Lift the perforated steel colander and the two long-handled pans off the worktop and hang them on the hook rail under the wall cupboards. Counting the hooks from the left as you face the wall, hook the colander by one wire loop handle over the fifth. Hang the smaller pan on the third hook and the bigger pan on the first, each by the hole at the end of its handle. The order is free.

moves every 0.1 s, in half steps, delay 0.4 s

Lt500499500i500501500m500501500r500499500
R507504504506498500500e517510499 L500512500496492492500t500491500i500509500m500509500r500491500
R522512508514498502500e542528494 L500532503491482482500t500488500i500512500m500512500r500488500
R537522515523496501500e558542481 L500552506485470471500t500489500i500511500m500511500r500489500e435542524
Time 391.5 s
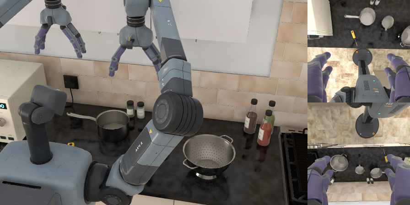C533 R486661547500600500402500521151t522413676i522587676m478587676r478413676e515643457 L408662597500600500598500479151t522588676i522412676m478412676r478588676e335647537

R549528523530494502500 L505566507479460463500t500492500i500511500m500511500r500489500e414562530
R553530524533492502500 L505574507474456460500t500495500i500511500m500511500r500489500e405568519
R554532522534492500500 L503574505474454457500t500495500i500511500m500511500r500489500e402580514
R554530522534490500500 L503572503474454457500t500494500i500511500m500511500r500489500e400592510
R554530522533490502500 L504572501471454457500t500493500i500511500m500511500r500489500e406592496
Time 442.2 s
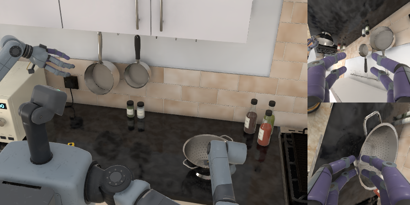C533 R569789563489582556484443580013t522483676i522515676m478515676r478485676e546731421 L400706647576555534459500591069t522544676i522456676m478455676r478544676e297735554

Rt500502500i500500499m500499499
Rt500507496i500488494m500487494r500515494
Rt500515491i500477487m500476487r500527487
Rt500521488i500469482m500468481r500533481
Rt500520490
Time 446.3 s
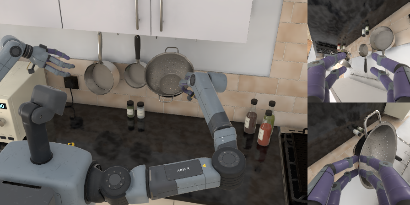C533 R540727637466552579430430516000t522491674i522508675m478508676r478490676e559709477 L400706647576555534459500591069t522544676i522456676m478455676r478544676e297735554

hold
hold
R502478510507500504500
R504458519509500505500m500467479
R506454524509498505500
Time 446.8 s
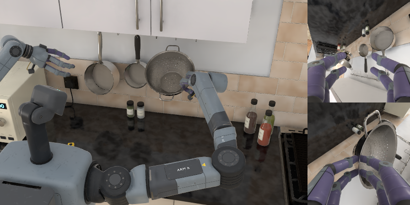C533 R541727637466550580430430515000t522491675i522508675m478508676r478490676e559709477 L400706647576555534459500591069t522544676i522456676m478455676r478544676e297735554

R505464525509498505500
R505478525
R506490526
R506498526
R506502524
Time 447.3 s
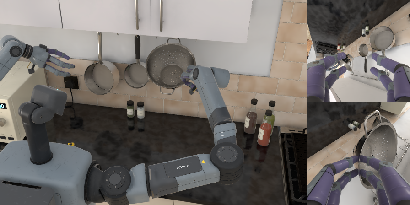C533 R542718642464545582432427510000t522491674i522508675m478509676r478490676e558707482 L400706647576555534459500591069t522544676i522456676m478455676r478544676e297735554

R503508515506500502500e498496514
R501514508
R500516503507502501500
R502520501507502501500
R503522505508500499500
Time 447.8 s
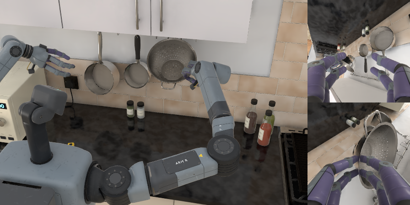C533 R544719649464544582432427510000t522491674i522508675m478508676r478490676e556705488 L400706647576555534459500591069t522544676i522456676m478455676r478544676e297735554

R501524511511500499500
R503530518518500500500
R503534524525500498500
R506532526527500496500
R506530526524500497500
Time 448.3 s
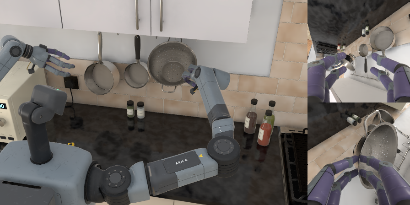C533 R544725651465540584431428506000t522491674i522508675m478508676r478490676e557708488 L400706647576555534459500591069t522544676i522456676m478455676r478544676e297735554

R505528525524500497500
R504526527524500497500
R505522525523502498500
R505518522521502500500
R504512514516500500500
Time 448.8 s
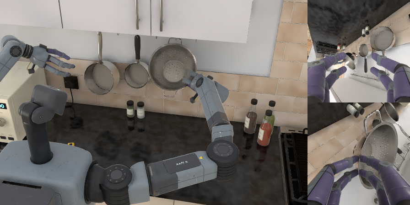C533 R546734659466524591428431491000t522491674i522508675m478508676r478490676e556715492 L400706647576555534459500591069t522544676i522456676m478455676r478544676e297735554

R502504504
R498500499
Rt500517492i500471484m500466478
hold
hold
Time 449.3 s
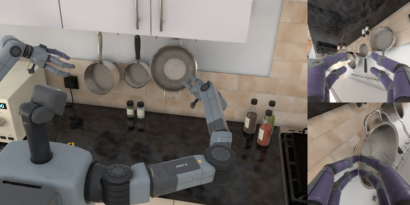C533 R547738665467512594427435482000t522491674i522508675m478508676r478490676e555723496 L400706647576555534459500591069t522544676i522456676m478455676r478544676e297735554

R500500497500500500500t500513494i500477489m500474485r500524488
R500500497t500504498i500492497m500490496r500508497
Rt500499500i500501500m500501500r500499500
Rt500498500i500502500m500502500r500498500
Rt500497500i500503500m500503500r500497500
Rt500496500i500503499m500503499r500496500
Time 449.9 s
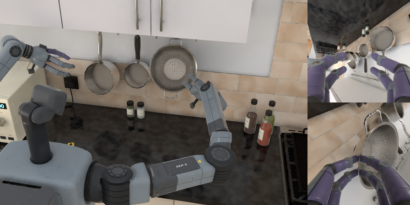C533 R547738665467513593426435483000t522491675i522508675m478508676r478490676e555723496 L400706647576555534459500591069t522544676i522456676m478455676r478544676e297735554

Rt500487501i500514500m500515499r500487500
Rt500482501i500519500m500520499r500482500
Rt500486501m500516500
hold
hold
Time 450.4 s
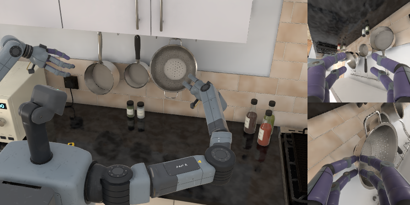C533 R547738665467512594427435482008t522486675i522513675m478513676r478486676e555723496 L400706647576555534459500591069t522544676i522456676m478455676r478544676e297735554

hold
R500498497
R507496480
R515494458
R520492446
R521490442
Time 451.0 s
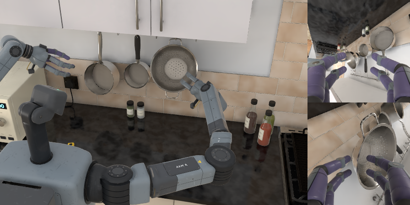C533 R547738665467512594427434482042t522470676i522531676m478530676r478469676e555723496 L400706647576555534459500591069t522544676i522456676m478455676r478544676e297735554

R523490433
R525490427
R526490423
R526490425
R519492450
